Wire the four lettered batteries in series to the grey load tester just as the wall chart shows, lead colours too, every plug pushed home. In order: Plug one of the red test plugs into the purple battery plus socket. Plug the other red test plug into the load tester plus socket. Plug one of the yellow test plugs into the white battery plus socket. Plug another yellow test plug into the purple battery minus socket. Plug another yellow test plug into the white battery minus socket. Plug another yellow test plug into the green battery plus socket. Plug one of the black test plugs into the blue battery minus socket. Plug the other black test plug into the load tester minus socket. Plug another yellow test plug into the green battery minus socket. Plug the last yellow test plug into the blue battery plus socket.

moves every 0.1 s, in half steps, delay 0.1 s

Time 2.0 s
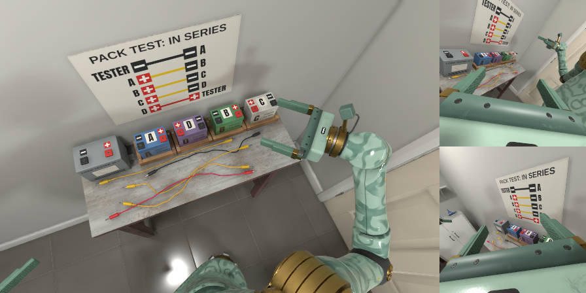C566 R534631326409513540541504591110e597667248 L420647244560518578579472446110e395662132

hold
E510495
E535484
E568470
E596458
E607453
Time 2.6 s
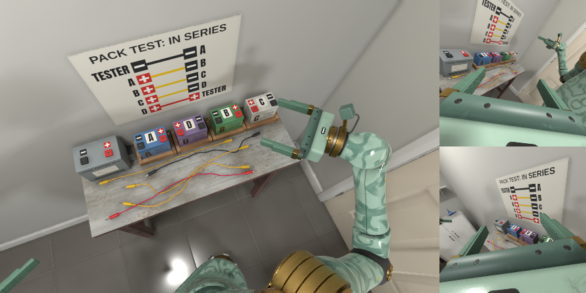C566 R534631326409513540541504591110e597667248 L420647244560518578579472446110e395662132

E596457
E566470
hold
hold
hold
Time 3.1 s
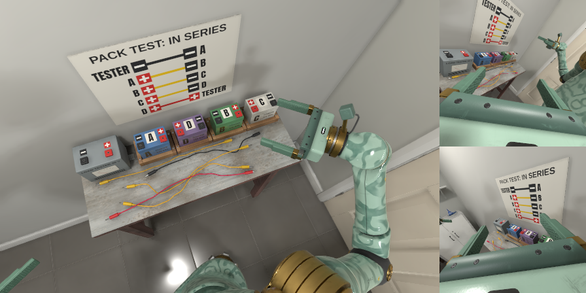C566 R534631326409513540541504591110e597667248 L420647244560518578579472446110e395662132

hold
hold
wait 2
B499496493
B497488479
B494479462
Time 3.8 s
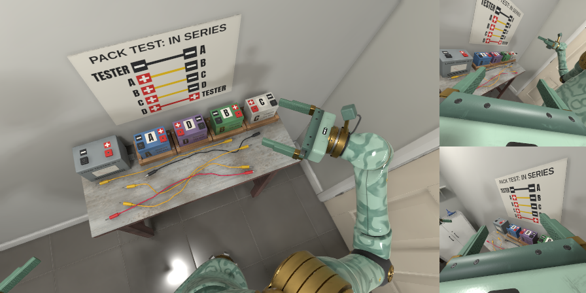C566 R538630325411513543543504590110e600667247 L422648246562518577578472444110e395662136

L507498504 B491470448
B489464437
B487461431
B487461430
B488462433
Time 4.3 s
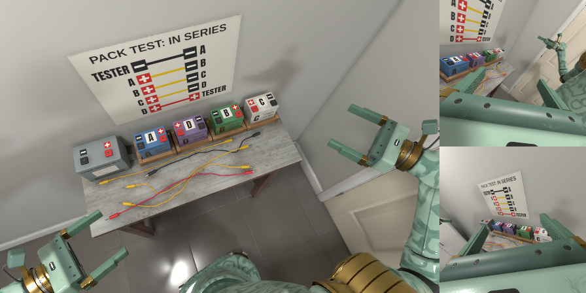C566 R586631322422513561562504578110e628667231 L456647271577518561564472428110e403662169

R499498497 B490467441
B492474454
B495483470
B498493487
hold
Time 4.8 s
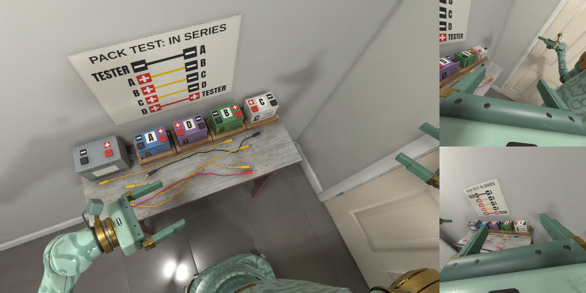C566 R617631314432513572573504568110e644667218 L480647282585518549553472420110e413662189

hold
hold
hold
hold
R498506499 L498506499
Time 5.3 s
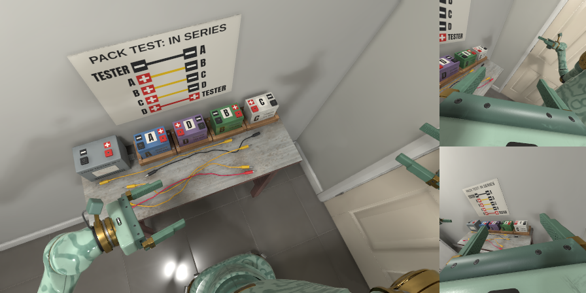C566 R616631314432513572573504568110e644667218 L479647282585518549553472420110e413662189

R497516501e501512496 L498516499e494510500
R500528500e503522497 L500528500e489522502
R502538501e503534499 L501540503e488532504
R499546502e497540497 L499548502e491538501
R497556501e491544495 L500556500e494542498
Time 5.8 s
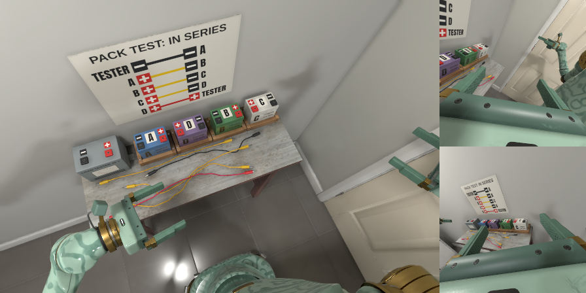C566 R615639315432513572573504568110e644673217 L479656282585518549553472420110e411668189

R500554500e491542495 L500554500498500499500e494542498
R500548500498500499500e494540498 L500548500e494540500
R500544500e496538500 L500542500e493538502
R500540500e496538500 L500540500e493538502
R500540500e494538500 L500540500e493536502
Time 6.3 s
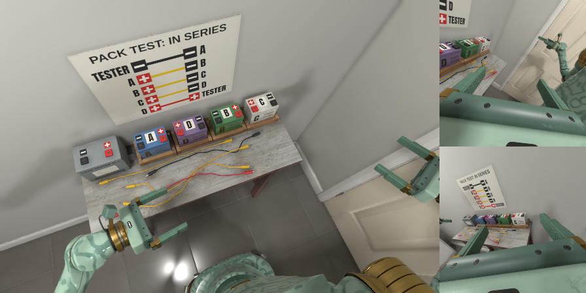C566 R615652315432514572573505568110e642684217 L479669283585518549553471420110e409678189

R500538500e494538500 L500540500e493536502
R500538500e494536500 L500538500e493536502
R500536500e494536500 L500536500e492536503
R501538498e494536500 L501538498e491536501
R501540498e492538499 L501540498e491536501
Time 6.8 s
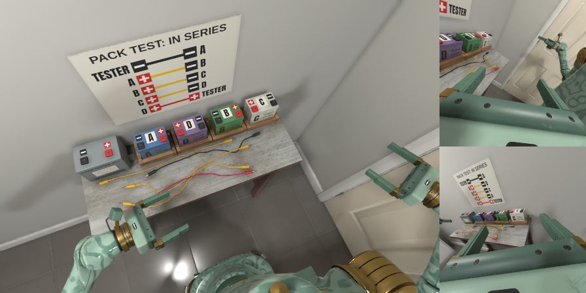C566 R615662315432514572573505568110e640694217 L479679283585518549553471420110e407688189

R500542500e492538499 L500540500e493538502
R500538500e491538501 L500538500e492536503
R500538500e492538499 L500540500e490536503
R501542498e490538498 L501542498e491536501
R501542498e490538498 L501542498e491536501
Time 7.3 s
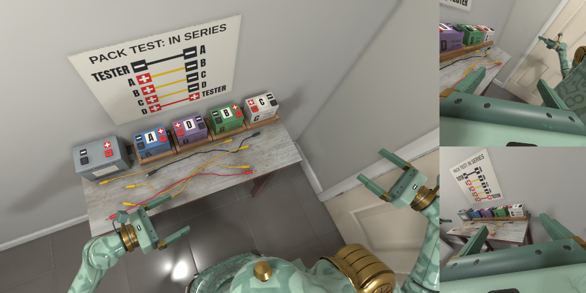C566 R615673315432514572573505568110e638704216 L479690283585518549553471420110e405697190

R501536498502500501500e491538501 L501536498e490534503
R501528498e495534502 L501526498502500501500e487532506
R501516498e497524501 L501516498e490520505
Re498510499 Le495506502
R501500496 L501498498
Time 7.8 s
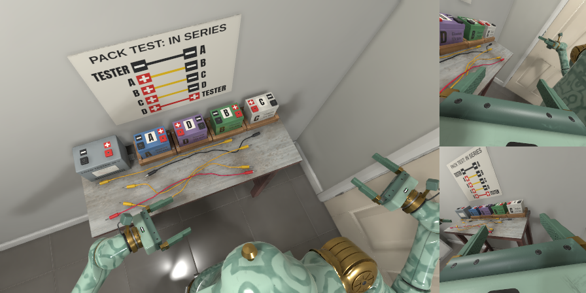C566 R615679315432514572573504568110e637711217 L479696282585518550553472420110e402703191

hold
R500502500 L500502500
hold
R498500499500500500460 L500500500500500500460
R494502500499496502460 L498502499499500502460
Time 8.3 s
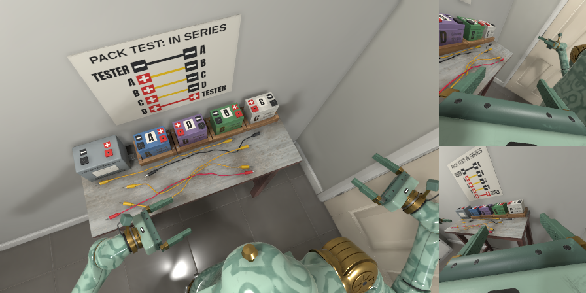C566 R615680314432514572573504568089e637711216 L479696282585518550553472420095e402703191

R486506503496492505460 L494504500498502506460
R476510506493484508460 L489506500496502509460
R465514508492478510460 L487508501495502513463
R454516508489472513482 L482510502492504514500
R447520509488468515500 L478512502491504518500
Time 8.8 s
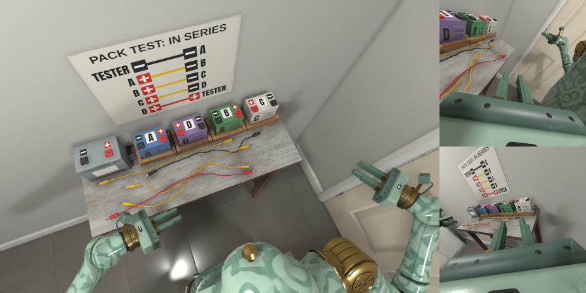C566 R608682316420512559560514578019e639710221 L476698282584527547554473420018e400699192

R445522509489466513500 L476512501490504520500
R445520509489466511500 L474512501492504521500
R443520510491466512500 L472512500492504521500
R441522509494464510500 L472514500489504524500
R439524508497464507500 L470516501488504525500
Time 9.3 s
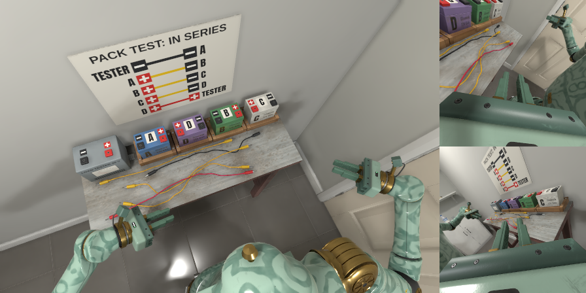C566 R593688318405506530531527591019e644710234 L469702283578547541556477420018e396692196

R438524510500464506500 L468516500488506525500
R436526510503464503500 L466516500487506527500
R434528511506464500500 L463518501487506529500
R432530508508464497500 L459518501486508531500
R432530508512466492500 L457518500485508533500
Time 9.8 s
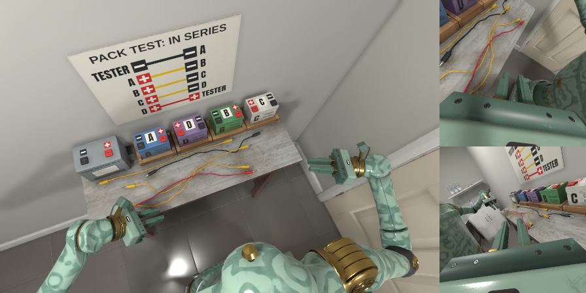C566 R576695321400503497498524597019e646708254 L460706283565569530556482419018e394687203

R432530510518470488500 L457518500484506535500
R434530511521474485500 L457518500484506535500
R439532508521478480500 L455518500485506533500
R443532508522482476500 L457516500486506531500
R450528508523486473500 L460514499487506529500
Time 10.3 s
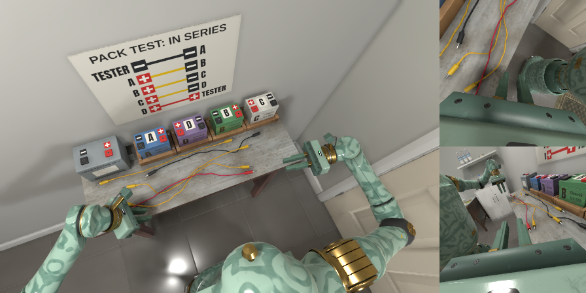C566 R559703323405520475477509597019e645702274 L448711284543589516556488418018e393683212

R454526508524488471500 L461512500487506529500
R458524507522492470500 L466512500487506527500
R463522507521494467500 L468512500490506526500
R467520507521496467500 L468510498491506522500
R470518506519498467500 L470508499489504522500
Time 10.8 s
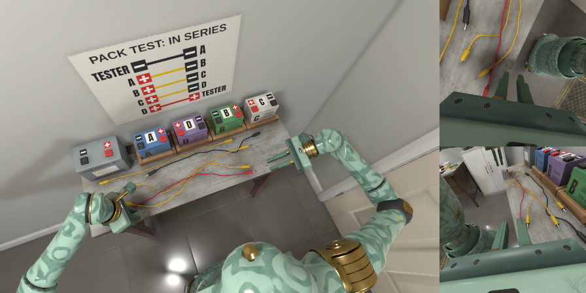C566 R548710325417550474469498595019e642695286 L439715284521598505554493416018e393678219

R473518504517500466500 L472508500489504522500
R477518504517500466500 L472508500492504521500
R480516503517500466500 L474506501493504519500
R480514503516500465500 L477506499493504519500
R482512502514502465500 L477506499492504516500
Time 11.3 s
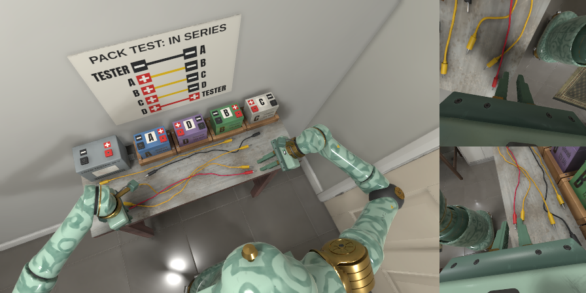C566 R542715326437576484467493594019e635692297 L431717284503600497552496415018e394674224

R484512502514502465500 L477506499492502516500
R487510501513502462500 L478504500493502517500
R487510501511504461500 L479504498493504517500
R489508500510504463500 L479504498494504515500
R491508501510504463500 L481504499494502515500
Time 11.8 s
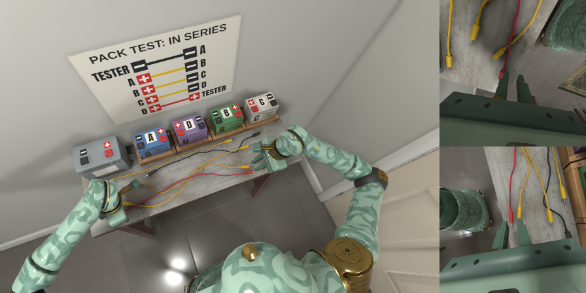C566 R538718327466594495468493594019e623689309 L425718284489599490550498414018e395671227

R492506499510504463500 L480504501492502514500
R492506499510506463500 L480504501493504512500
R494506500508506462500 L483504500495504513500e504482512
R494504498507506464500 L483502500495502513500e504478512
R494502498507508464500e440446533 L483502500495502513500e504480512
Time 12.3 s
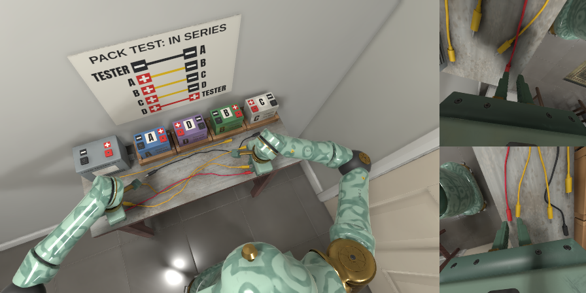C566 R536720327499600504471496596019e608681319 L420719285476596485549499413018e395667230

R494502498506508464500e436432531 L483502500495502513500e504482512
R496500499506508464500e432430525 L483502500495502513500e504484512
R497500497506508464500e431436518 L485502501496502511500e504484512
R497498497504508467500 L487502499496502509500e505484510
R497498497504506474500e441456507 L490502498496502509500e505486510
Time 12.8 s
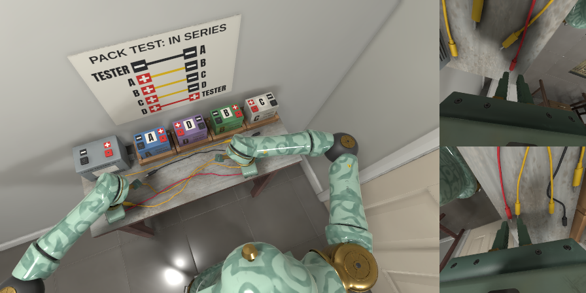C566 R535720327531595508477499597019e591665325 L416720285466592482547500412018e397662233

R497500497503504482500 L492500499497502507500e503488508
R499498497502502488500 L496500500e501490503
Re487488499
hold
R500500500500500500500
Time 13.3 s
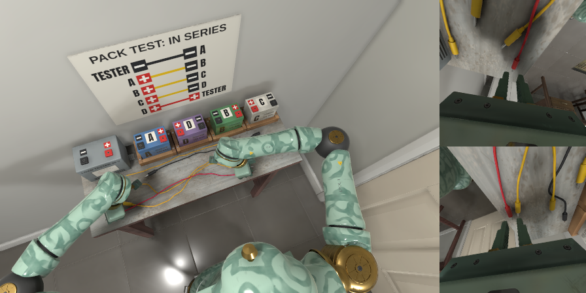C566 R535720326541591509479499598019e585659326 L415721285463591481546500411018e397660234

hold
hold
R501510496 L503508499500502500500
R503522493500498500500 L504518500500504500500
R503532493500496500500 L504530500500506500500e503504508
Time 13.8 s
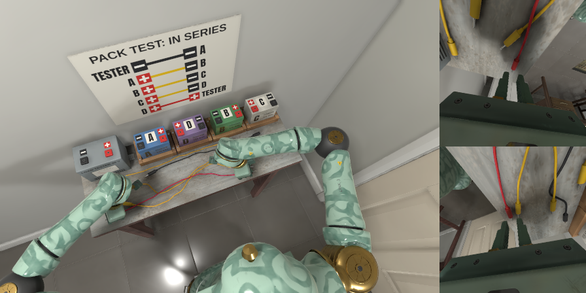C566 R535723326541591509479500598019e584661326 L415723285463591481545500411018e397661235

R502534494500496500500 L504534500500508500500
R502526494 L504532500
R502514494 L503526499
R502506488 L501520498
R504504484 L501516498
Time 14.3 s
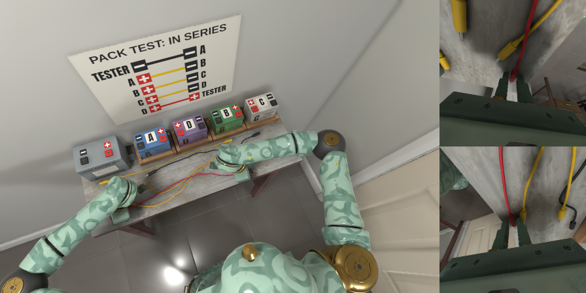C566 R535728324541591510477500597019e584664326 L416730285462591482542500409018e398664236

R505504482 L500510500
R504506484
R501510492
R501512498
R500510500
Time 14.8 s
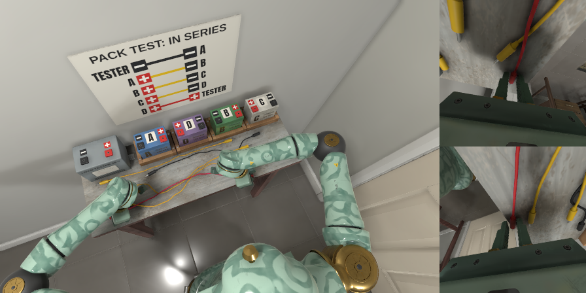C566 R536730321541591510477499597019e585666326 L416730285461591483542501409018e398664236

R500506500
R500506500500500500482 L500510500498500499482
hold
hold
hold
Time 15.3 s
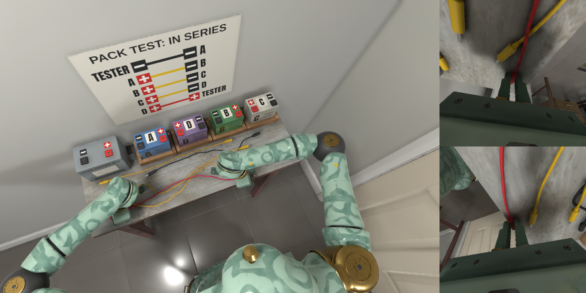C566 R536730321541591510477500597011e585666326 L416730285461590482543501410011e398664236

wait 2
R497498507500500504500 L499502502502500494500
R494488510500502511500 L500490506505498491500
R486468514502504518500 L499470513514494486500
R480452514501508524500 L502446516520490482500
R473442515501508530500 L501434520523488479500
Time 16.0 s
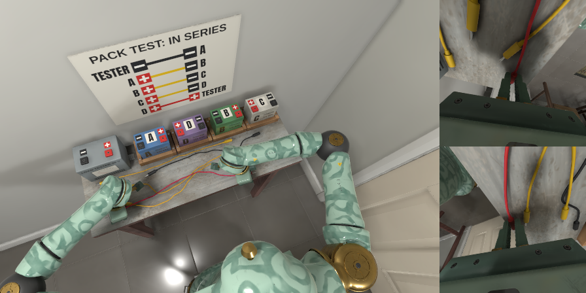C566 R534725324530595509481497598011e589665326 L416725288470595489546504411011e396663231

R467438519501508535500 L501432524524488477500
R460440519501510535500 L503434527524488477500
R457442516501510535500 L503436527526486476500
R456448515501508535500e514516497 L503444527526486476500
R453454516501508535500 L503450527526486476500
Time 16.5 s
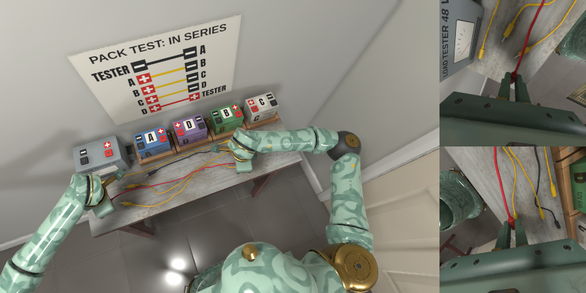C566 R523709328500600509490491599011e595665325 L417708294491599509558512420011e393661223

R451458515501510535500 L504452527526488476500
R449460515501510535500 L502454529526488476500
R450464513503510536500 L503460527526486476500
R449470515503510536500 L503466527525486475500
R449474515501508537500 L504470527526488476500
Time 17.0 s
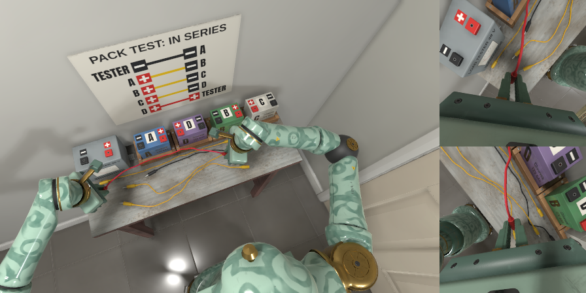C566 R510700332470595511502489599011e596671324 L418697302511594532570515430011e392663217

R449474515501508537500 L504472529526488476500
R450476513503510536500 L504476527526486476500
R450480513503510536500 L503478527526486476500
R450484513501508535500 L501480526526488476500
R449486515501508535500 L500484528526488476500
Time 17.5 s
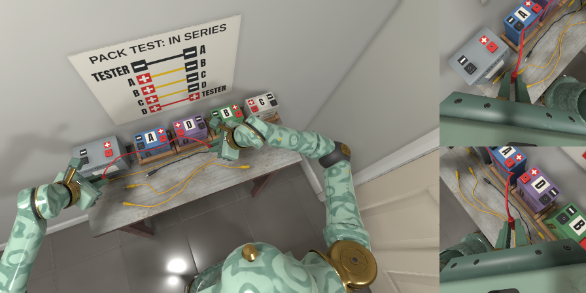C566 R496694336443580515513491599011e594681323 L418691309525580554581513443011e391667211

R449488515503510536500 L500486528526486476500
R449492515503510536500 L503488527526486476500
R452494513503508536500e479562481 L501490524526488476500
R452496513501508535500 L501494526526488476500
R454496514501510535500 L499496525526486476500
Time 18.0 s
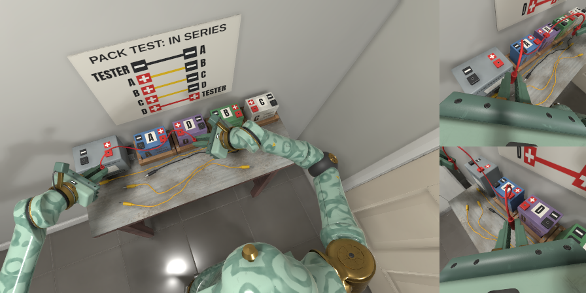C566 R483691339422558521523496597011e589695319 L419688317534558574589506455011e391672205

R456496513503510531500 L498496521525488480500
R469498509503506525500 L499496514519490484500
R481500505502504516500 L500498511513494490500
R493500502
L502498501503500499500
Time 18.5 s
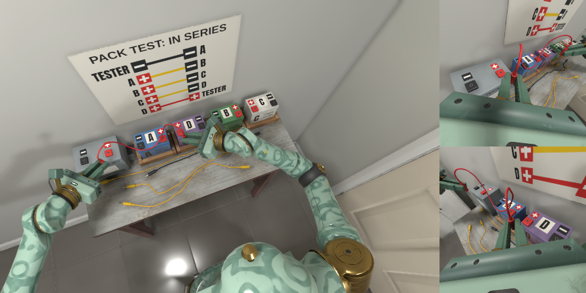C566 R476691342413542527529500596011e585704315 L418688321534543584593500462011e392675203

R499498497499500502500
hold
R500498500500500500500
hold
hold
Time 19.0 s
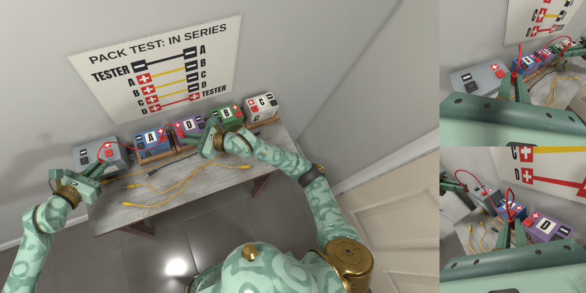C566 R476691342413542526529500596011e585704315 L418688321534542584592500462011e392675203

hold
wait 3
R496500511 L499500513498500499500
R490502526 L495500530497500501500
R482504540 L490502548495500502500
R480504546 L488504553
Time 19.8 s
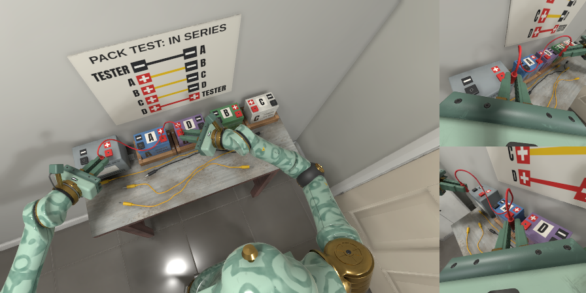C566 R473691347413542526529500596011e583703315 L417688326534544583592500462011e392677209

R483506538 L490506543497498501500
R490508526 L493508529
R496512511 L497510514
R500514504 L500514504500500500500
R500516500 L500516500
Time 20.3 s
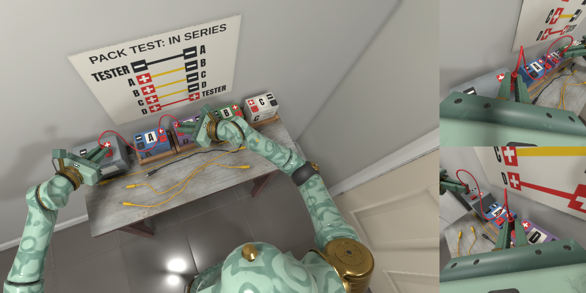C566 R470694353413542526529500596011e580703316 L416691334534546582593500462011e393679217

R501514498 L501514498
R501512498 L501512498
R503510499 L501512498
hold
hold
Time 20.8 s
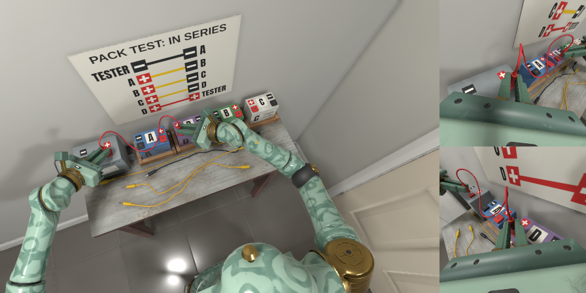C566 R470696353413541527529500596011e580705315 L415693333534545583593500462011e393680216

L502504501
hold
L502506501
R500512500 L502510501497500501500
R500518500498500495500 L504516501
R500522500 L504520501496500500500
R500524500498500495500 L504524501496502500500
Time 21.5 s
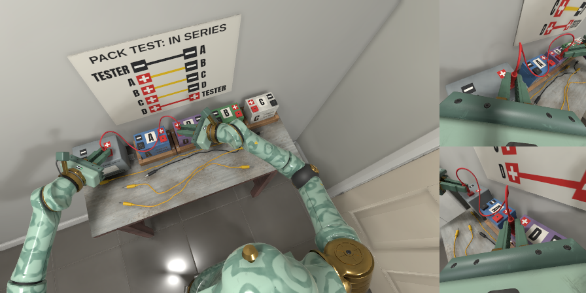C566 R470698353413542527529499596011e580705314 L415695333533546583593501463011e393680216

R499528502 L503530503493502502500
R499532502497500492500 L503532503
R499526502 L503532503
R499526502
hold
hold
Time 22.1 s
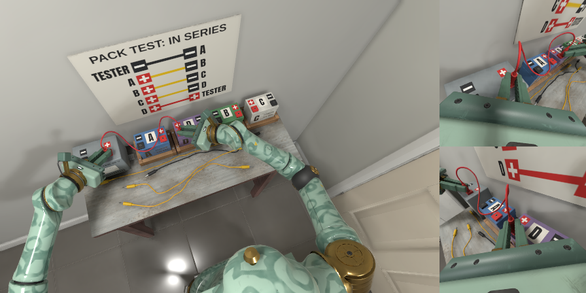C566 R470699353413541527529498596011e580706314 L415696333533546582593501462011e394681217

R500510500495500496500 L502512501496500499500
R503498499496500499500 L503500499499500497500
R503496499 L503496499501502498500
R503494499
R503494499500500500500
hold
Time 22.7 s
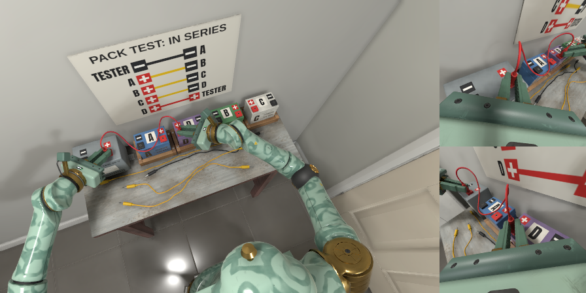C566 R470699353413542526529500596011e580705314 L415696333534546582592500462011e393681216

hold
R503494499500500500517 L503496499500500500517
hold
R503500497500500500500
hold
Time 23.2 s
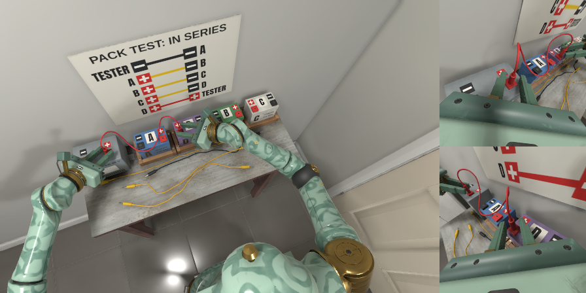C566 R471698353413542526529500596028e581705314 L416695333534546582592500462028e394681216

L499500497
R508498495500500496500 L497496490499502504500
R520496493499498491490 L495496479497506507490
R535492488499496485500 L493494467492510514500
R545492483497496480500 L493494458488514519500
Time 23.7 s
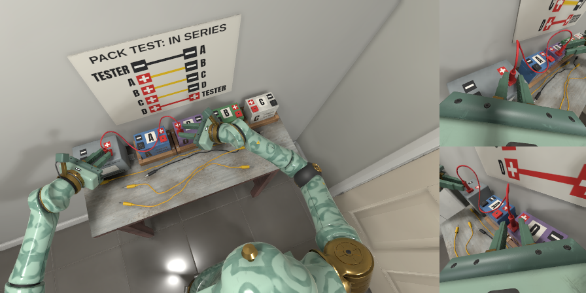C566 R474698352416548525528498596018e584702316 L415695330534550579591504458018e393679214

R547494478496496473500 L501498460484518524500
R545500477495494468500 L509504465483522528500
R543502478495494468500 L514508469483522528500
R543500478495494468500 L516508470483522528500
R543500478495494468500 L516510470482522530500
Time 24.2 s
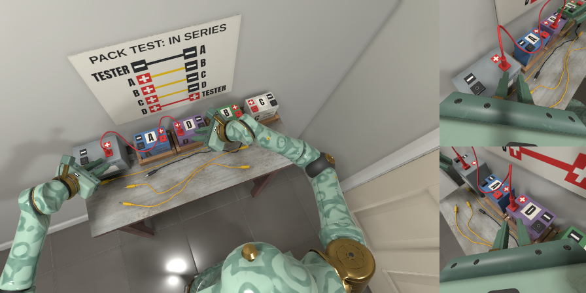C566 R486698346430569520523495597018e590690321 L416696321533569565579518441018e392673214

R542502480495494468500 L515510472482522530500
R540508479493494467500 L513512473483522528500
R542510480496494466500 L513514473483522528500
R542510480496494466500 L513516473482520530500
R542510480495494468500 L512516475482520530500
